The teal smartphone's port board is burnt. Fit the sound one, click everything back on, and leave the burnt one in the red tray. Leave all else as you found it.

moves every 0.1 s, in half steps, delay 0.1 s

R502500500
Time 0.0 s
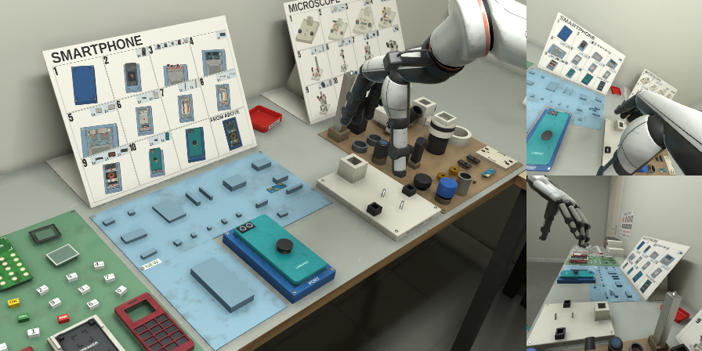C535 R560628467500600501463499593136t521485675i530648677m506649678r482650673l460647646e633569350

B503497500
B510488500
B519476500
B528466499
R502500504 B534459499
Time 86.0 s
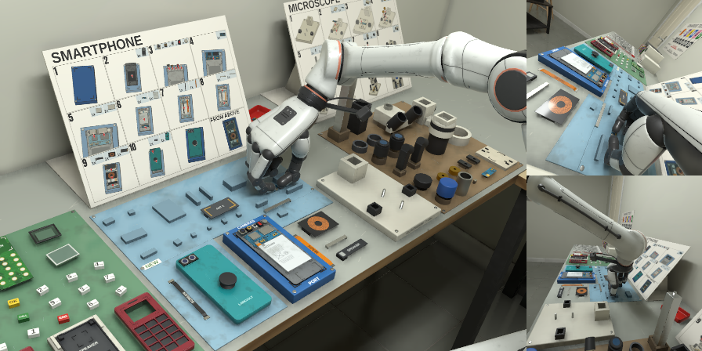C535 R525688507500600501418500443000t524552654i526581656m509562605r486557593l470556584e609590451

Ri500498499r500500496
Ri500499500m500500495r500500496l501501497
R502498500t500500501i500500501m500500505r500500504l500500504
Rt500503501i500497501
hold
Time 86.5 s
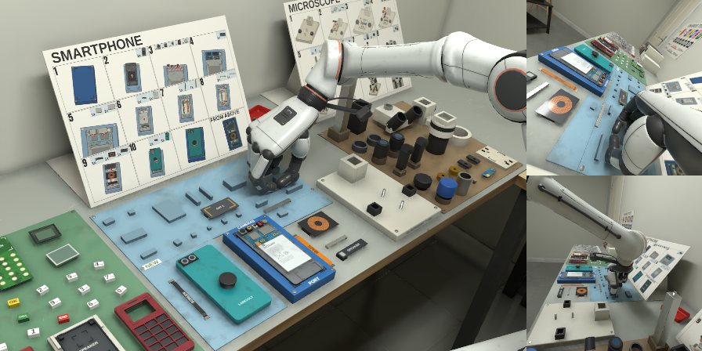C535 R525688507499600501418500443000t524554653i526579656m509562599r486557589l470556580e609590451

Rt500500501i500496501
Rt500501499i500499499
Rt501503498i501498498m500500497r500500497l501500497
Rm500499495r500500496
Ri500497499m500500495r500500496l501501496
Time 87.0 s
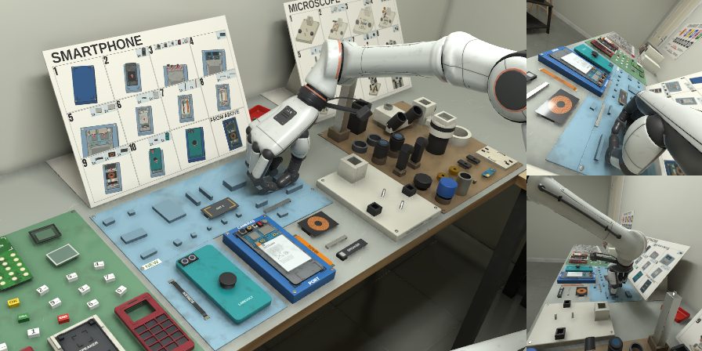C535 R525688507500600501418500443000t524555655i526578656m509562604r486557593l470556584e609590451

R502494498i500497499m500500495r500500496l501501496
R502490498t500504499m500500496r500500496
R502486500m500500496r499501496l500501497
R502484500
R502480500t500503499m500501499r499502498
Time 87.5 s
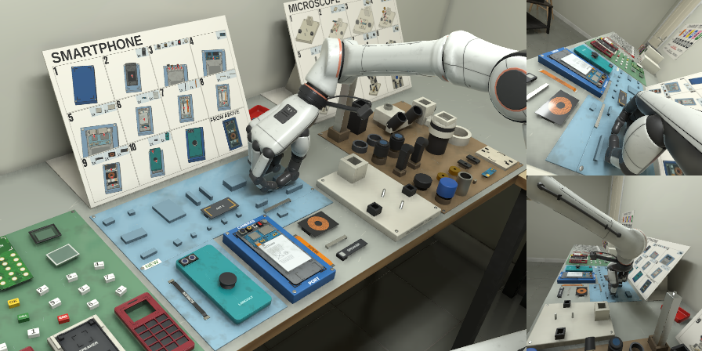C535 R525686507499600501418500443000t524555655i526578657m510561596r486557586l470557578e609590451

R503480492r500501500
R507480475
R511480455500498500500t501503498m499500501l501499501
R515480434
R517482418
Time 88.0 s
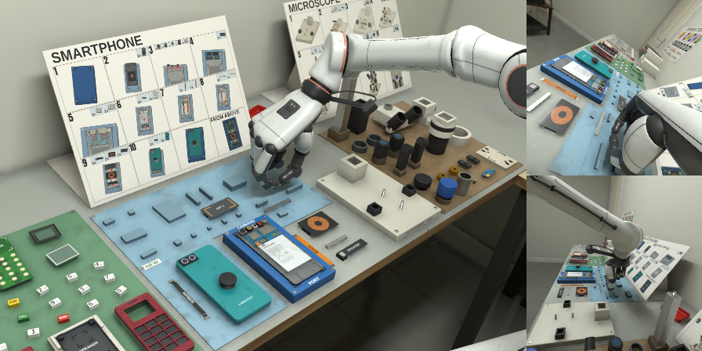C535 R527681502499600501418500443000t524555655i526578657m509562595r486559585l470558577e612586446

R518482408500498498500
R520484399
R522486401
R522488399498498500500l500500499
R522490399m500500499r500501499
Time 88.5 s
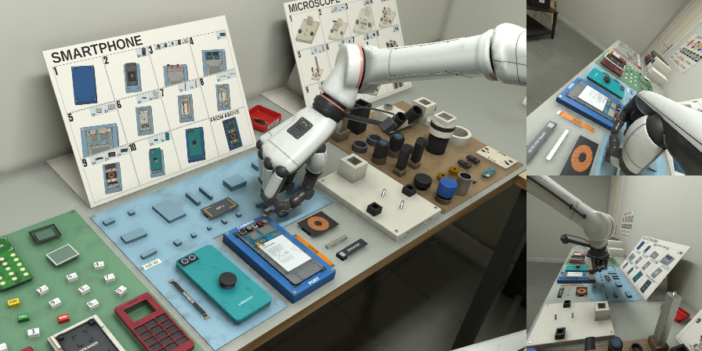C535 R531678477500600502418501442000t524555655i526578657m509562596r486559585l470557578e621575429

R522492399498498500500l500501499
R522494401498498498500
R520500405498496498500
R518504422
R516508440
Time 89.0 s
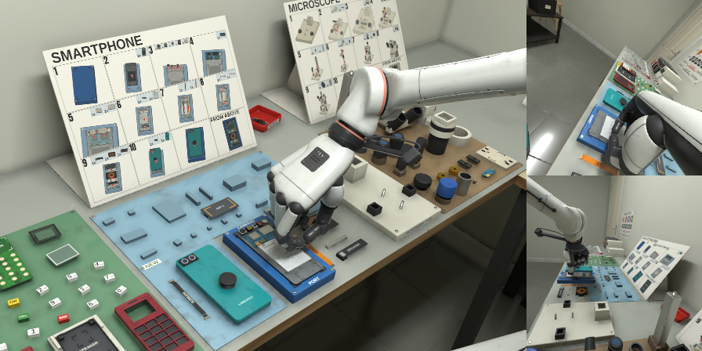C535 R536676450500600502420501441000t524555655i526578657m509562595r486559585l469558577e632569414

R510512461
R506512479
R503506494
hold
Rm500500501r500499501l501499501
